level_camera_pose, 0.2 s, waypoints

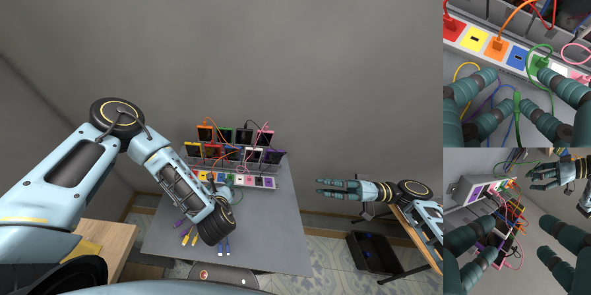R 350 470 236, -96 20 21, -29 -78 -55, 41, tips 19 -29 131, 19 29 131, -19 29 131, -19 -29 131. L -7 513 257, 2 67 74, 95 -24 19, 37, tips 19 27 131, 19 -27 131, -19 -9 130, -19 9 130. Base. Camera 620, 0 75 67, 100 0 0
R587617309404520521471422445041t500500500i500500500m500500500r500500500 L498628314502567574595476519037t500500500i500500500m500500500r500500500 B500500500

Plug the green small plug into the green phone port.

R587617309404521521471422445041r500499500 L502619324516577562582455536038m500518491r500482491
